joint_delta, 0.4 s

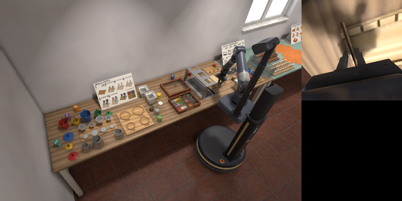R joints 25 65 85 0 30 61, 478 -192 36, 0 0 -100, 100 7 0, 26. Torso joints 589. Base. Camera -680 1373 1510, 62 -32 -72, -45 -89 1

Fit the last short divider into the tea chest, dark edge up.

R496502494490505513474 B500500500
